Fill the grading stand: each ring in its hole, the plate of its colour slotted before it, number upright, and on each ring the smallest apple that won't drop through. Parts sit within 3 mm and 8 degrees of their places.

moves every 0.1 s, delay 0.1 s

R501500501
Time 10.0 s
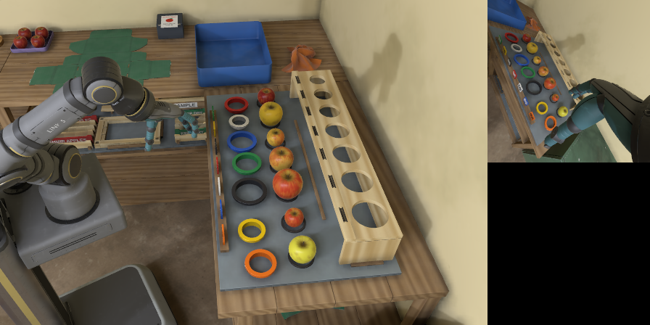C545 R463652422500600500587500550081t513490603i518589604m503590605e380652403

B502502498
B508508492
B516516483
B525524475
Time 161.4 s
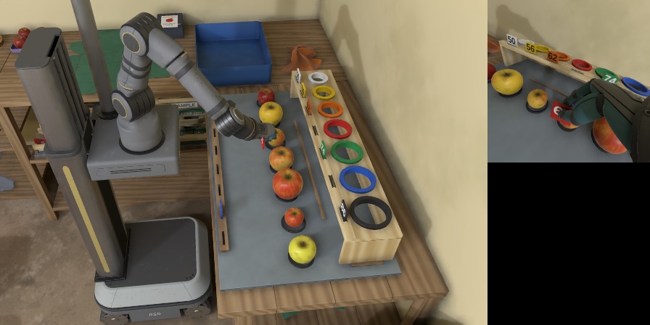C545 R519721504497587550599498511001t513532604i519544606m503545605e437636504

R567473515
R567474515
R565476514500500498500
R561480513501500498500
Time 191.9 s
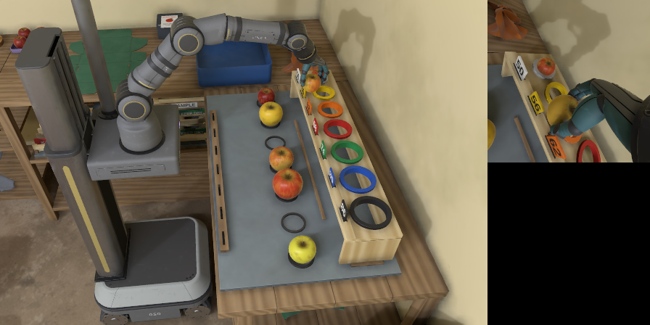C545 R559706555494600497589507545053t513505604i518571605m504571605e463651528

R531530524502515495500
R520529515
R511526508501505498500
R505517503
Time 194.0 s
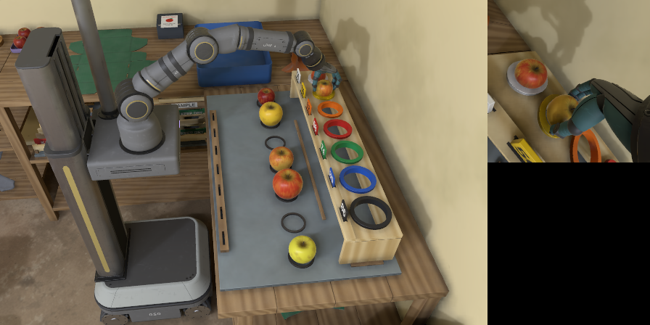C545 R571718565500600500596500527054t513505605i517571605m503571605e471663536

R500507499t500499500i500501500m500501500
Rt500499500i500502500m500502500
R500501499t500498500i499502500m500503500
R499496499t500498500i500503500m500503500
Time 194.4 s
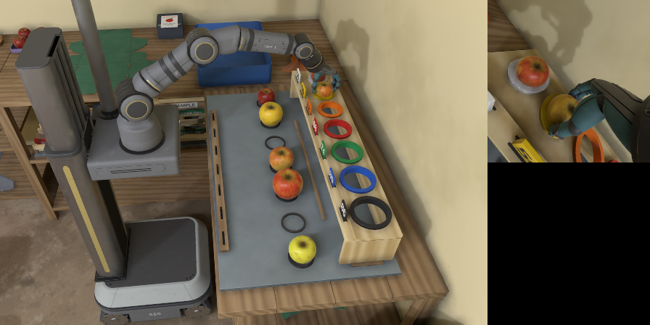C545 R571720565500600500596500527058t514503605i517573605m503573605e471663536

R498483500500501500500t500492500i500510500m500509500
R495470502500502500500t499488499i500511500m500514500
R484460508500504500500t499490499
R470458514500506500500i500506499
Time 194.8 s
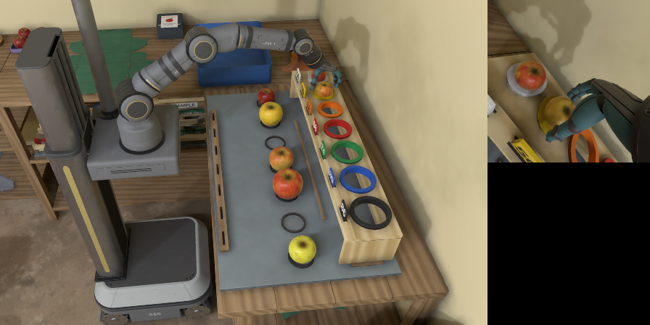C545 R571715565500600500597500526078t513493604i517584605m503584606e470662537

R456464520500507500500
R447474524500509500500
R442487526500509500500
R441497527500510501500
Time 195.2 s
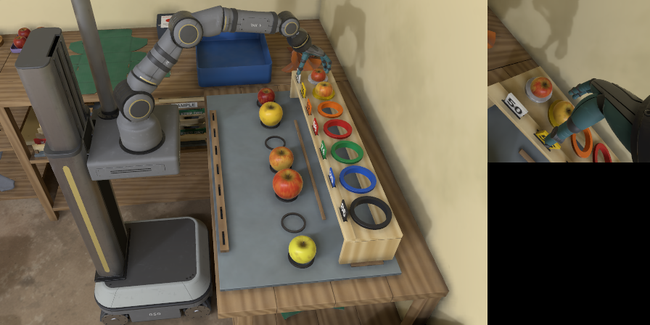C545 R558705571501600500598499519081t513490604i517588605m503588605e460651539

R443507526500510501500
R446514525500510501500
R450521523500509501500e465489513
R453527522500509500500
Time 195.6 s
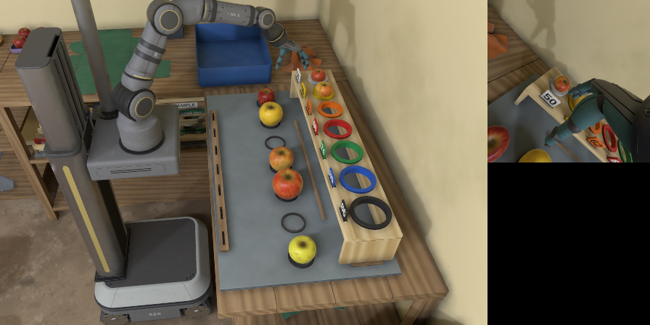C545 R540707579500600500600500508081t513490604i517588605m503588605e446643543

R457536520500509500500
R462544518499509500500
R470552514499508501500
R478556510500507501500
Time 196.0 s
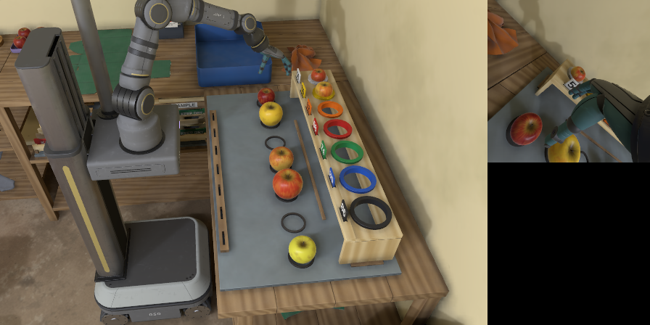C545 R527718586500600500600500499081t513490604i517588605m503588605e437642547

R486551505500506500500
R493541502500504500500
R497525500
hold
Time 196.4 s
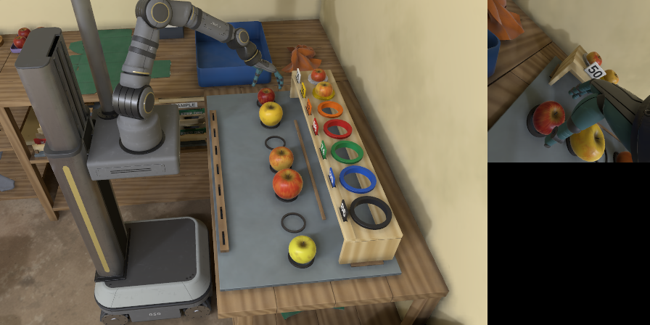C545 R523733588500600500600500493081t513490604i517588605m503588605e436646555

hold
R500501499
hold
hold
R501510500t500503501i500493501m500495500
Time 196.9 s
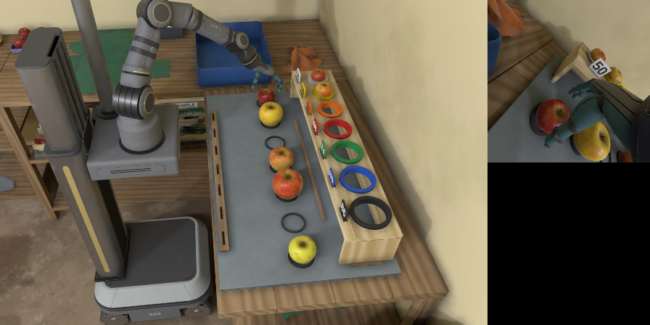C545 R523735588500600500600500493081t513490604i517588605m503588605e436647557

R501520500
R501527500501500500500t500503501m500495500
R501526499t500505501i500496500m500495500
R500518499t500505500i500496500m500495500
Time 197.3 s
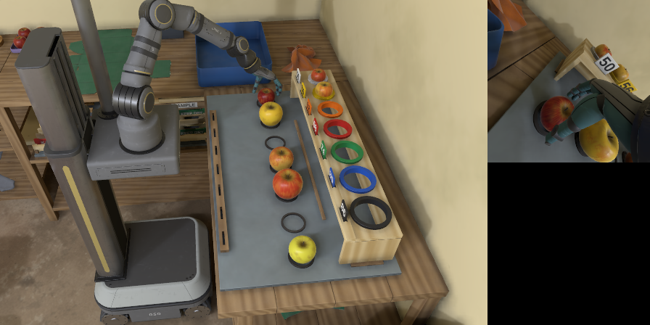C545 R523741588500600500600500493076t513493604i517581606m503583605e437650559

R500510499m500495500
Rt500503500i501497500m500495500
Rt500504500i501496500m500495500
Rt500504500m500495500
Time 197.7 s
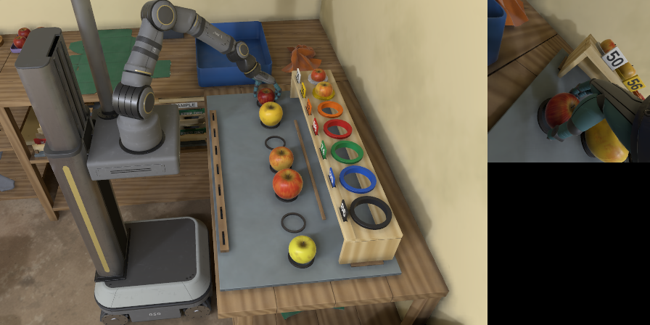C545 R523744588500600500600500493066t513498605i518577606m503577605e438652561

Rt500504500i500496500m500495500
Rt500501500i499500500m500499500
Rt500507501i499497500m500499500
Rt500513501i500494500m500497500
Rt500514501i500492500
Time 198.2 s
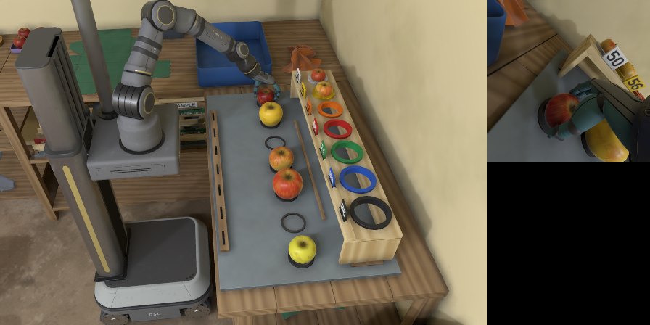C545 R523744588500600500600500493062t513501605i517575605m503575605e438652561

Rt500514500i500491500m500494499
Rt500513500
hold
hold
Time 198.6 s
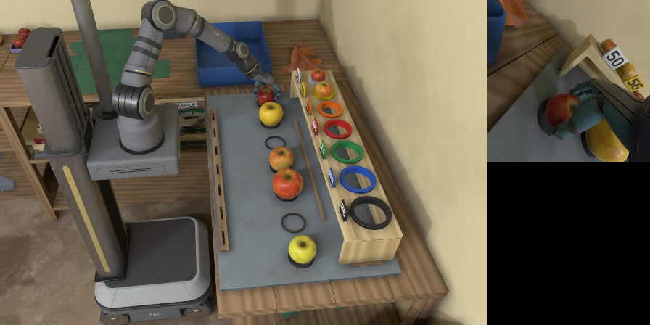C545 R523744588500600500600500493059t513502605i518574605m503574605e438652561

R501483498
R503466497
R508447492
R514436487
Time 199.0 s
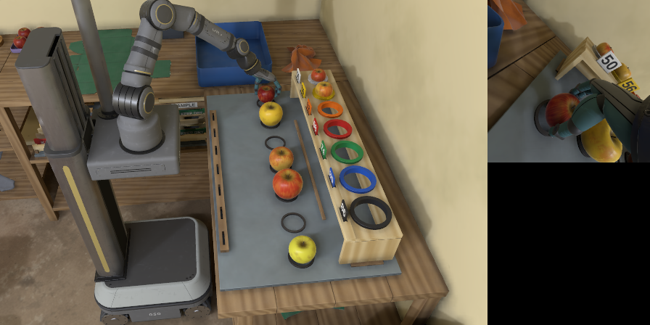C545 R523739588500600501600500493059t513502605i518574605m503574605e437650559

R522432479
R530434472
R537440464
R543447459
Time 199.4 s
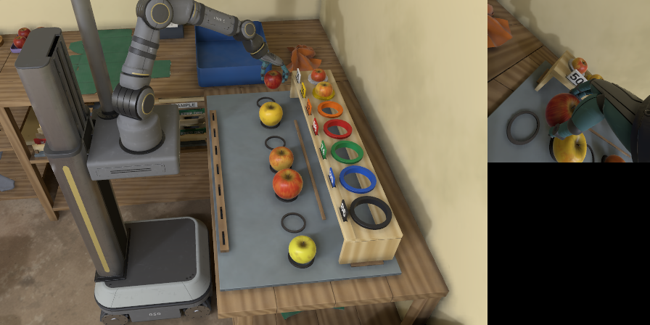C545 R530719582500600501600500493059t513502605i518574605m503574605e437643550

R548456454
R551463451
R554472449
R555480447
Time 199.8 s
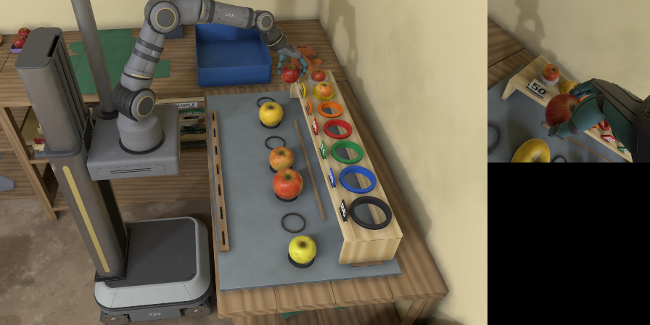C545 R544706569500600500600500492059t513502605i518574605m503574605e444643543

R557489446
R557499446
R554511449
R548523454
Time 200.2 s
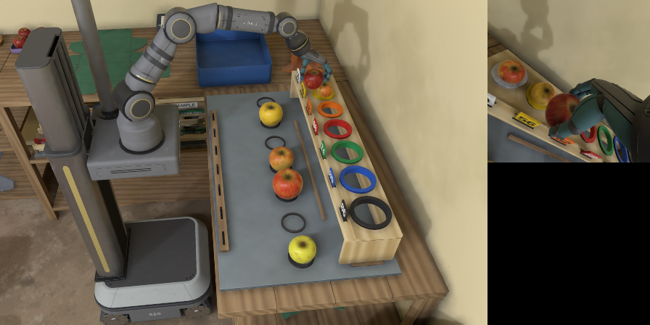C545 R561703553499600500600501492059t513502605i518574605m503574605e456648539

R537532464
R525537475
R514535485
R507529493
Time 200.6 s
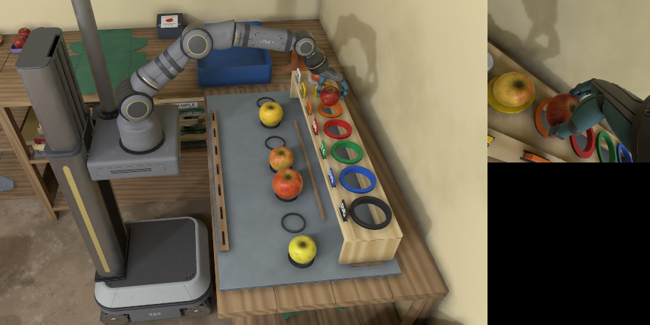C545 R573712542499600500600501493059t513502605i518574605m503574605e468658534

R502518497
hold
R500503499
R500500500499500500500
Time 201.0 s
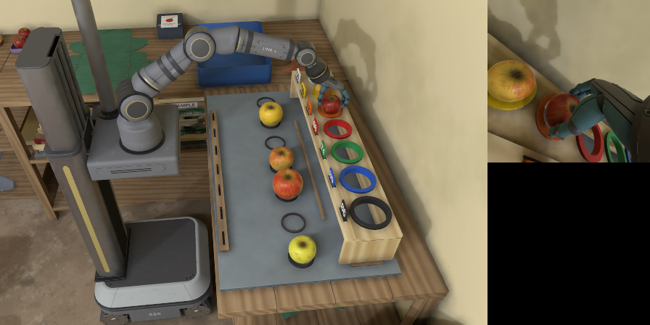C545 R574718541500600501600500493059t513502605i518574605m503574605e470660534

hold
hold
R500504499t500510500i500494500m500496500
R500507499t500503500i500498500m500499500
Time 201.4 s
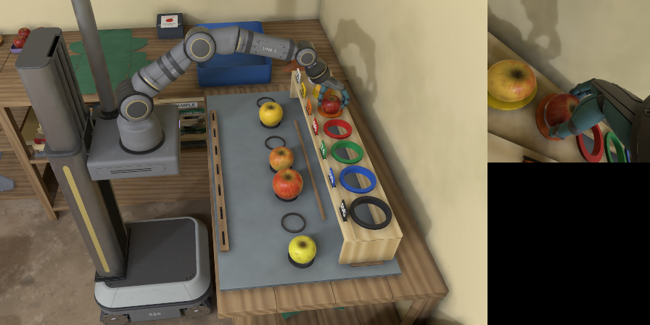C545 R574718541500600500600500493059t513502605i518574605m503574605e470660534

R500507499t500499500i500501500m500501500
Rt500499500i500502500m500501500
Rt500499500i500502500m500502500
R500496499t500498500i500502500m500503500
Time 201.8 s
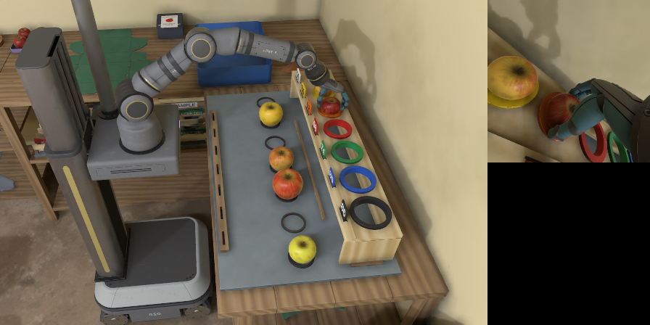C545 R574720541500600500600500493063t513500605i518576605m503575605e470661534

R498484494t500495500i500507500m500507500
R496471486501501500500t500489498i500511499m500513500
R491466467501502500500t500489497i500513498m500513499
R486469449500504500500t500494498
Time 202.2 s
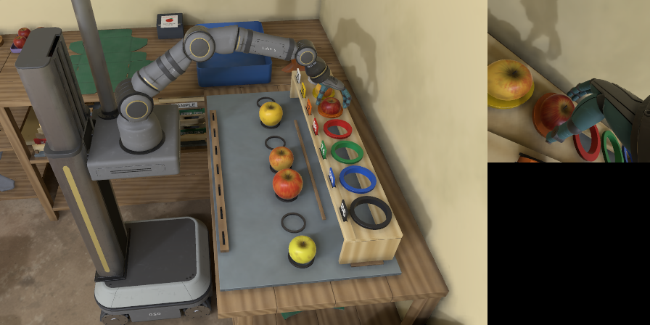C545 R573716539500600500600500492080t513493604i518584605m503585605e470660534

R482476434500505500500t500497499
R480482427500505500500
R479487424500505500500
R479490423500505500500
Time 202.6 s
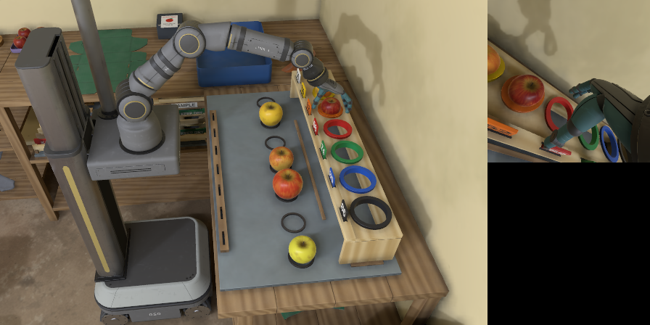C545 R568708520500600500599500487081t512488602i518591604m503591604e465652527

R479493423500506501500
R479495423500506501500
R479497423500507500500
R478500423500507500500
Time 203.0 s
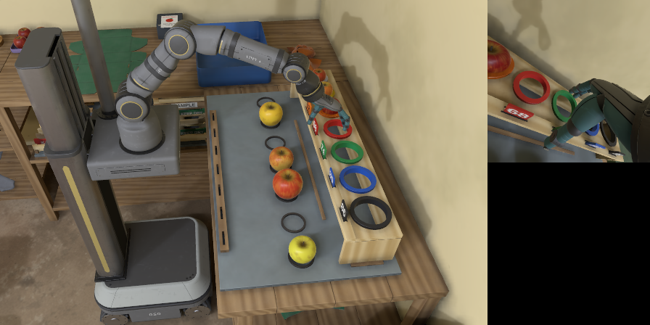C545 R562706497500600500598500482081t512488602i518591604m503591604e461648518

R478501422499507500500
R478503422499506500500
R479505422499506500500
R479507423500506500500
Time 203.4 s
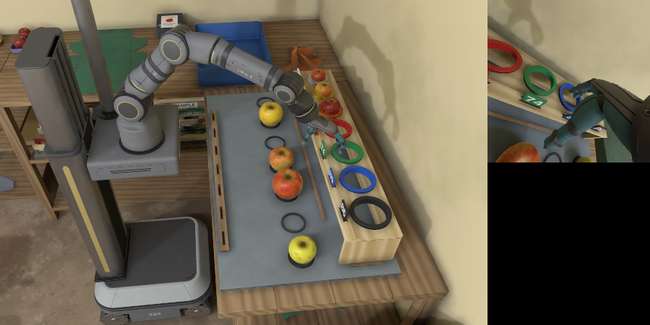C545 R556706473500600500597500475081t512488602i518591604m503591604e459647510

R479510423500507500500
R479512424500507500500
R479516424500506500500
R480519426500506500500
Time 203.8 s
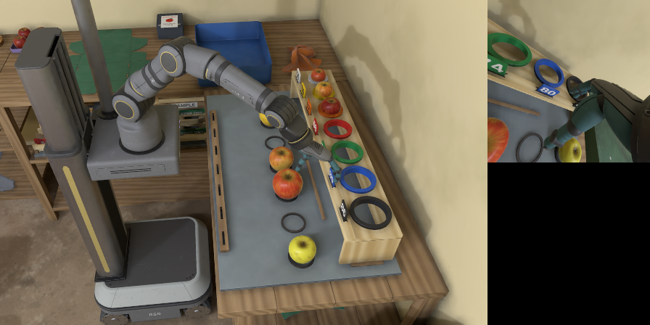C545 R549709450500600500595500468081t512488602i518591604m503591604e460650500

R480526428500506500500
R481532431499506500500
R483541439499505500500
R486548449499504500500
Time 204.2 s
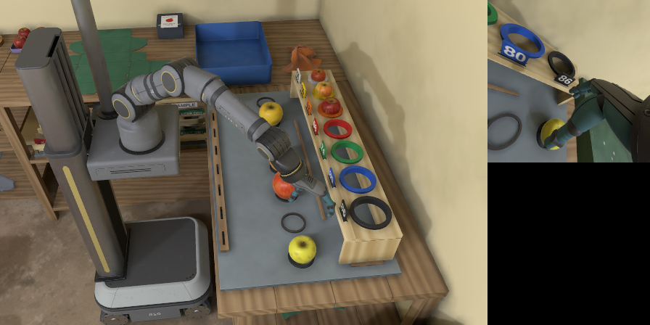C545 R543717428500600500593500462081t512488602i518591604m503591604e461658489

R490548465500503500500
R494542479
R497528491
R499516498500501499500
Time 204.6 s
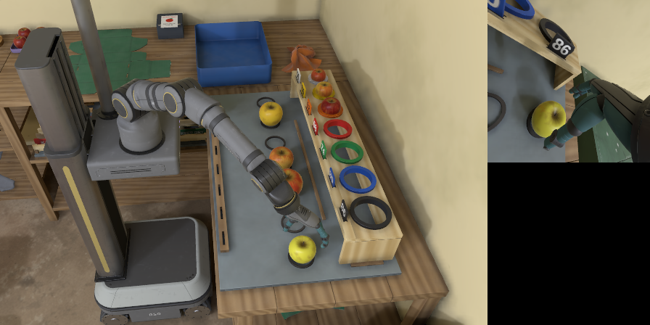C545 R540731416499600500591501460081t512488602i518591604m503591604e463668480

hold
R500502500
hold
hold
R500511501t500503501i500496501m500498501e504504502
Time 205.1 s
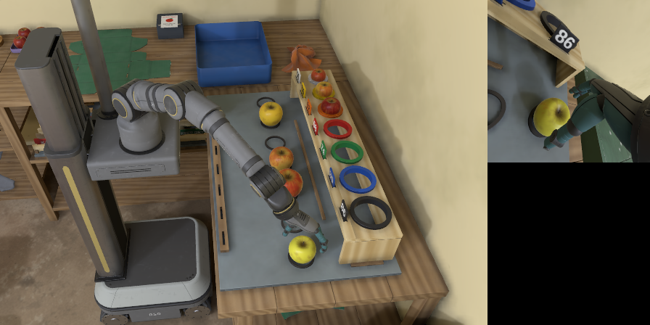C545 R540734416500600500591500459081t512488602i518591604m503591604e463669480

R500521501499500501500t500505502i500494502m500496501
R500528501
R501527501i500497501m500495500
R500519500t500502501i500494500m500495500
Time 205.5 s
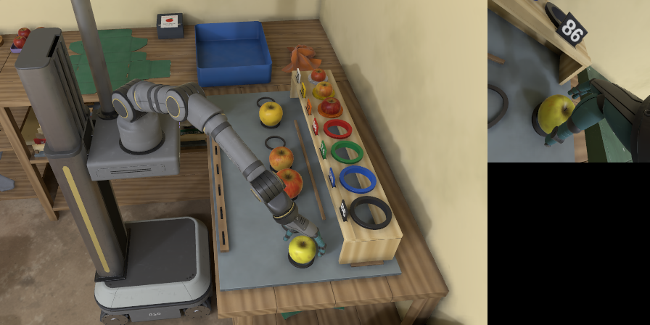C545 R540740416500600500591500459081t513492604i518586605m503587605e464671480

Rt500506500m500495500
Rt500505500m500495500
R500501501t500504500i500496500m500495500
Rt500497499i500499500m500495500
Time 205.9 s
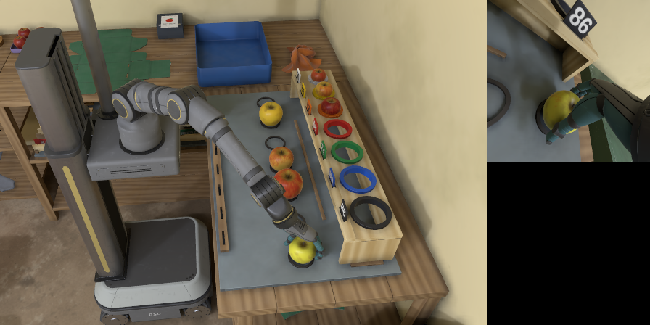C545 R540743416500600499591500459075t513494604i518581605m503582605e464673479

Rm500495500
Rm500495500
Rt500498500i500501500m500499500
Rt500509502i500496501m500499500
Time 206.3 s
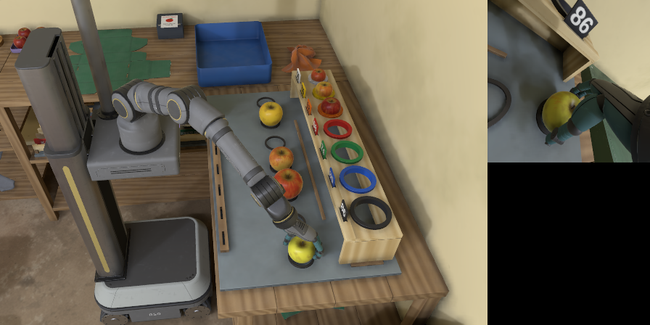C545 R540744416500600499591500459073t512492604i518579605m503576605e465673479

Rt500516503i499492501m500498500
Rt501520502i499489501m500496500
Rm500494500
Rt500514501i500490500
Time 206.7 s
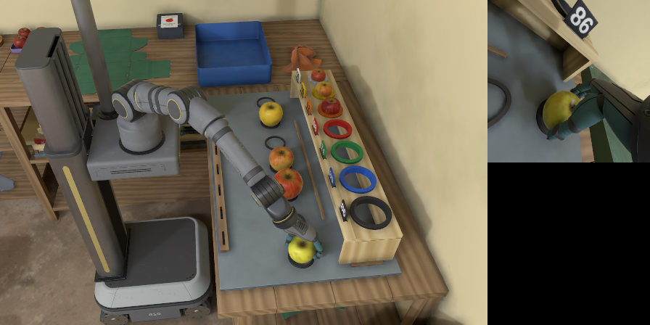C545 R540743416500600499591500459066t513498605i518577606m503577605e465673479

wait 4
R500499501
hold
hold
hold
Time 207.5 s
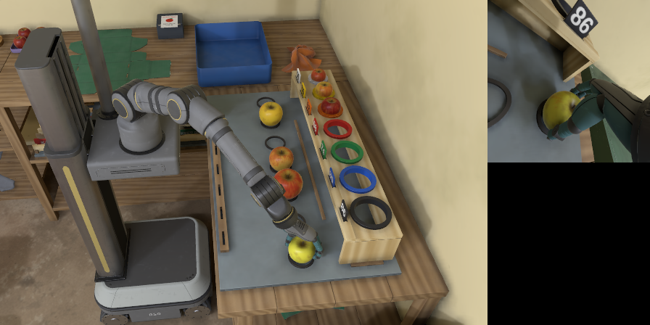C545 R540744416500600499591500459066t513498605i518576606m503576605e465673479

R501483502
R501467503
R504447509
R506437516
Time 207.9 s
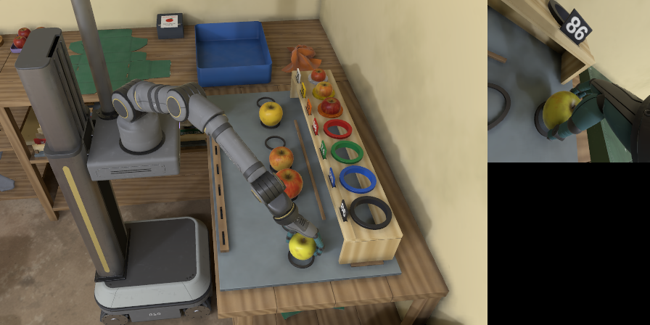C545 R540738417500600499591500459066t513498605i518576606m503576605e464671480

R510433528
R513436538
R517443548
R520450555
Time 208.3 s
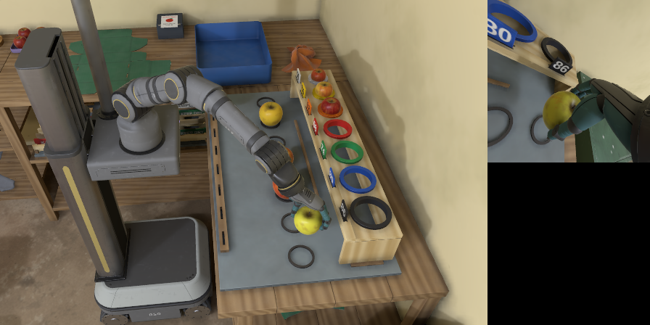C545 R543719425500600499591500459066t512498605i518576606m503576605e463662486

R523458561
R524465565
R525473568
R526479570
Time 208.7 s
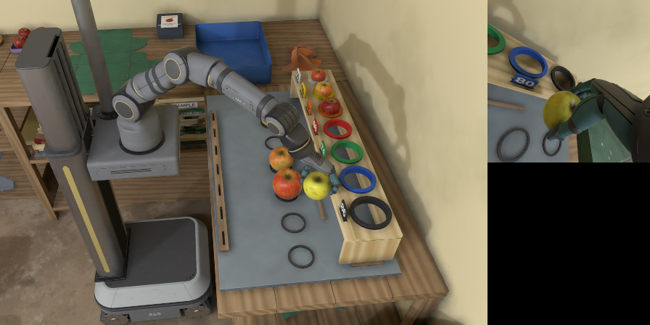C545 R550706443500600499591500459066t512498605i518576606m503576605e463654497

R526485571
R526488572
R526493572501500500500
R527496573
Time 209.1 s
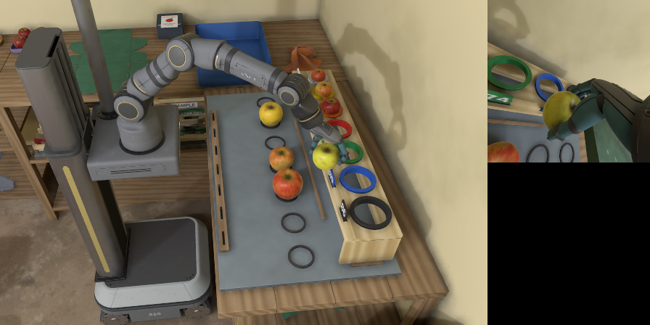C545 R558702465500600499591500459066t512498605i518576606m503576605e463651508

R527501572
R527505573
R526509572
R526513571
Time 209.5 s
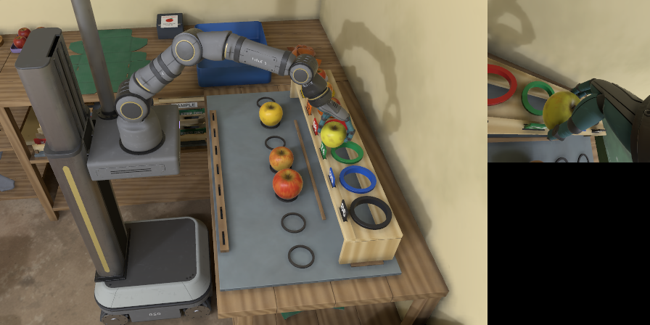C545 R566702487499600500591500459066t512498605i518576606m503576605e466653517

R525518568
R523523562
R519528552
R514531539
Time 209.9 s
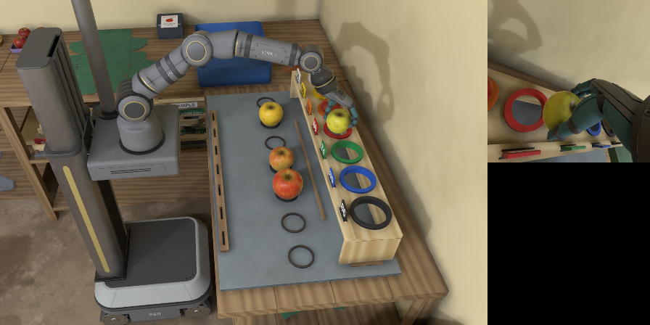C545 R574708508499600500591500459066t512498605i518576606m503576605e471659525

R509529525
R504525512
R502517505
hold
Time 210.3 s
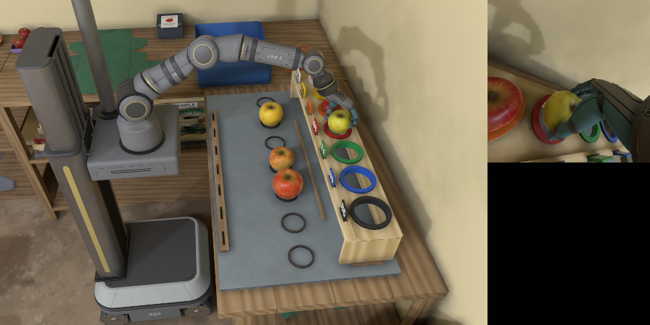C545 R577717516500600500591500459066t512498605i518576606m503576605e474664530

hold
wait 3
R499499499
R499500499t500510501i499493500m501496500
R499503499t500503500i500498500m500499500
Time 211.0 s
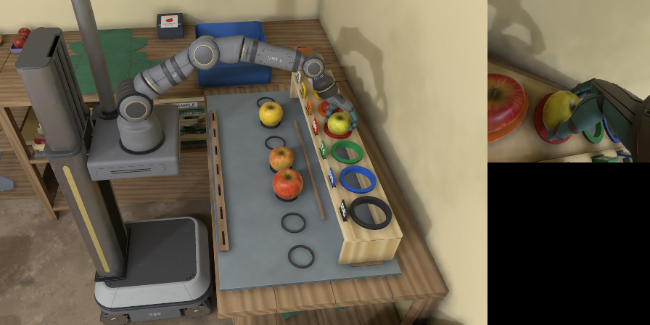C545 R577718516500600500591500459066t512498605i518576606m503576605e474665530

R499506498t500499500i500501500m500501500
Rt500499500
Rt500499500i500502500m500502500
R500500499t500498500i500503500m500503500
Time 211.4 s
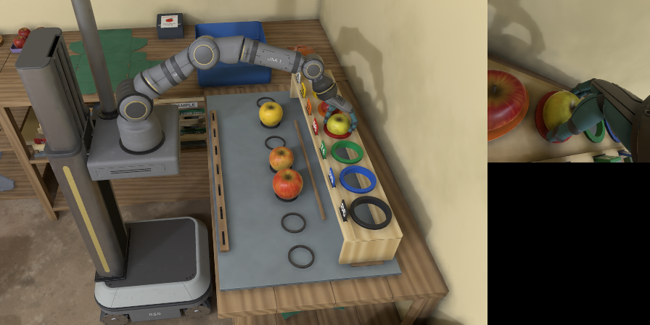C545 R577720516500600500591500459069t512496605i518577606m503577605e474665530

R500496499t500495499i500507500m500508500
R498485499500501500500t500489495i500513497m500514498
R494472498500502501500t500489495i500512496m500514497
R482468494501504502500t500493497
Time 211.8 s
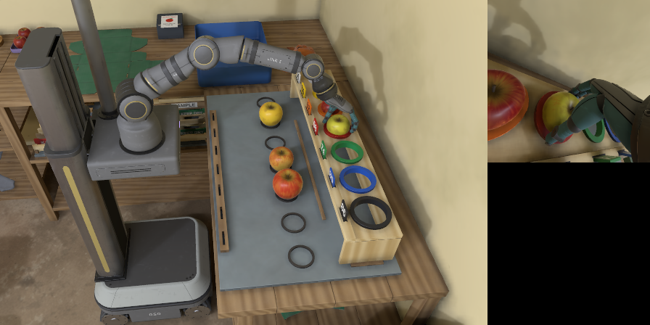C545 R576719516500600500591500459081t513491604i518585605m503585605e474664530

R468472489502506504500t500498499i500504498
R454484485503509506500
R447495483504510507500e467464507
R444504483504511506500
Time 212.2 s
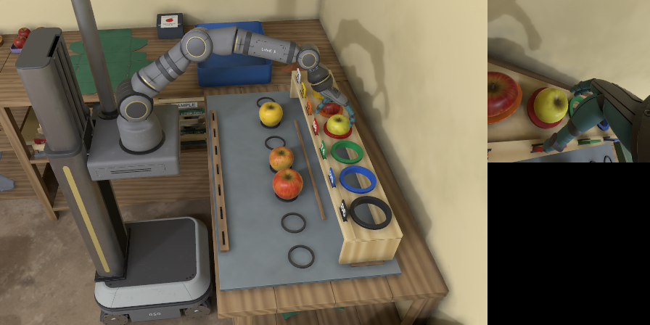C545 R569711513497600502589503454081t513485601i518593602m503594603e468657530

R445511483503511505500
R448515484501511502500
R450519485499511500500
R452523486497511497500
